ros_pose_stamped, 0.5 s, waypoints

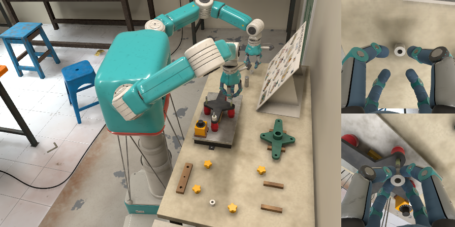R 403 -20 167, 4 2 -100, -24 -97 -3, 14, tips 0 -13 122, 12 0 123, 0 14 123, -15 0 123. L 529 374 56, -1 0 -100, 56 -83 -1, 39, tips 0 26 123, 26 0 123, 0 -26 123, -26 0 123. Base. Camera 361 -1049 983, -17 74 -66, 99 11 -13
right_pose: {position: {x: 0.4032, y: -0.0202, z: 0.1671}, orientation: {x: -0.992, y: 0.124, z: -0.019, w: 0.014}}
right_gripper: {position: 0.0138}
right_thumb: {thumb_x: 0.0000, thumb_y: -0.0132, thumb_z: 0.1225}
right_index: {index_x: 0.0124, index_y: 0.0000, index_z: 0.1229}
right_middle: {middle_x: 0.0000, middle_y: 0.0139, middle_z: 0.1227}
right_ring: {ring_x: -0.0146, ring_y: 0.0000, ring_z: 0.1226}
left_pose: {position: {x: 0.5292, y: 0.3744, z: 0.0564}, orientation: {x: -0.956, y: -0.295, z: 0.004, w: 0.003}}
left_gripper: {position: 0.0386}
left_thumb: {thumb_x: 0.0000, thumb_y: 0.0260, thumb_z: 0.1232}
left_index: {index_x: 0.0260, index_y: 0.0000, index_z: 0.1228}
left_middle: {middle_x: 0.0000, middle_y: -0.0260, middle_z: 0.1228}
left_ring: {ring_x: -0.0256, ring_y: 0.0000, ring_z: 0.1229}
base: {forward: 0.0000, left: 0.0000, turn_left: 0.000}

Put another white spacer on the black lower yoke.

right_pose: {position: {x: 0.4032, y: -0.0206, z: 0.1535}, orientation: {x: -0.992, y: 0.123, z: -0.020, w: 0.015}}
right_gripper: {position: 0.0000}
right_thumb: {thumb_x: 0.0000, thumb_y: -0.0051, thumb_z: 0.1184}
right_index: {index_x: -0.0008, index_y: 0.0000, index_z: 0.1159}
right_middle: {middle_x: 0.0000, middle_y: 0.0013, middle_z: 0.1158}
right_ring: {ring_x: -0.0019, ring_y: 0.0000, ring_z: 0.1157}
left_pose: {position: {x: 0.5297, y: 0.3743, z: 0.0560}, orientation: {x: -0.956, y: -0.295, z: 0.004, w: 0.003}}
left_gripper: {position: 0.0390}
left_thumb: {thumb_x: 0.0000, thumb_y: 0.0261, thumb_z: 0.1232}
left_index: {index_x: 0.0257, index_y: 0.0000, index_z: 0.1231}
left_middle: {middle_x: 0.0000, middle_y: -0.0257, middle_z: 0.1232}
left_ring: {ring_x: -0.0260, ring_y: 0.0000, ring_z: 0.1230}
base: {forward: -0.0003, left: 0.0000, turn_left: 0.000}
